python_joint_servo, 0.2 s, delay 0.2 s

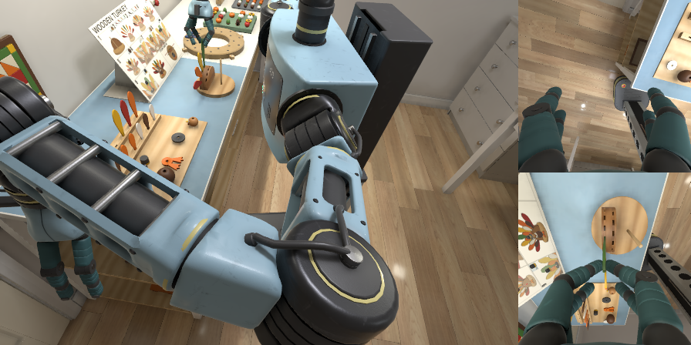R joints 88 113 -82 104 -76 94 7, 298 -528 981, 5 20 -98, -97 25 0, 0, tips 18 -8 131, 19 7 131, -19 23 131, -19 -23 131. L joints 140 70 -124 107 -71 99 -56, 420 343 1073, 0 0 -100, 0 -100 0, 112, tips 19 66 131, 19 -66 131, -19 -66 131, -19 66 131. Torso joints 671. Base. Camera 231 551 1468, -13 -64 -75, -99 11 8
right.servo_j([1.541, 1.969, -1.436, 1.818, -1.325, 1.646, 0.122])
right.gripper.move(0.000)
right.move_thumb(0.018, -0.008, 0.131)
right.move_index(0.019, 0.007, 0.131)
right.move_middle(-0.019, 0.023, 0.131)
right.move_ring(-0.019, -0.023, 0.131)
left.servo_j([2.452, 1.227, -2.165, 1.872, -1.239, 1.729, -0.985])
left.gripper.move(0.112)
left.move_thumb(0.019, 0.066, 0.131)
left.move_index(0.019, -0.066, 0.131)
left.move_middle(-0.019, -0.066, 0.131)
left.move_ring(-0.019, 0.066, 0.131)
torso.move(0.671)
base.move(0.000, 0.000, 0.000)

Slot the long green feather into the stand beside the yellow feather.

right.servo_j([1.536, 1.972, -1.470, 1.824, -1.333, 1.607, 0.115])
right.move_thumb(0.018, 0.000, 0.128)
right.move_index(0.019, -0.006, 0.124)
right.move_ring(-0.019, -0.024, 0.131)
